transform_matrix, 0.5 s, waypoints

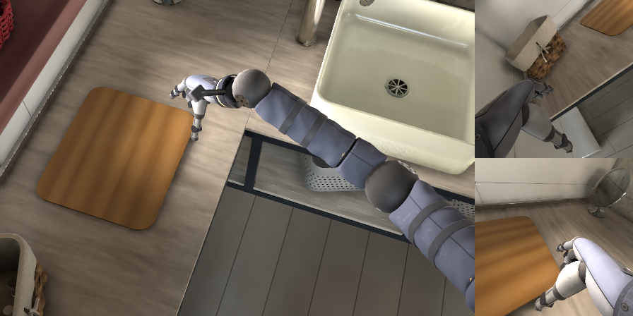R 706 -535 860, 29 31 -91, 72 -69 0, 72, tips 15 -12 123, 16 105 124, 6 44 74, -10 40 66, -22 39 60. L 509 -8 939, 0 0 -100, -100 0 0, 96, tips 15 12 123, 21 -106 124, 4 -106 125, -13 -107 122, -28 -104 102. Camera 444 44 1821, 11 -47 -87, -94 -33 6
right matrix: 0.629 0.721 0.291 0.706 0.653 -0.693 0.307 -0.535 0.422 -0.003 -0.906 0.860; gripper: 0.072; thumb: 0.015 -0.012 0.123; index: 0.016 0.105 0.124; middle: 0.006 0.044 0.074; ring: -0.010 0.040 0.066; little: -0.022 0.039 0.060
left matrix: 0.000 -1.000 -0.001 0.509 -1.000 0.000 0.000 -0.008 0.000 0.001 -1.000 0.939; gripper: 0.096; thumb: 0.015 0.012 0.123; index: 0.021 -0.106 0.124; middle: 0.004 -0.106 0.125; ring: -0.013 -0.107 0.122; little: -0.028 -0.104 0.102

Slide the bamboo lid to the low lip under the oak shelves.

right matrix: 0.629 0.721 0.290 0.707 0.652 -0.693 0.307 -0.533 0.422 -0.004 -0.906 0.840; index: 0.016 0.106 0.124; middle: 0.006 0.043 0.075; little: -0.021 0.039 0.059
left matrix: 0.000 -1.000 -0.001 0.509 -1.000 0.000 0.000 -0.008 0.000 0.001 -1.000 0.938
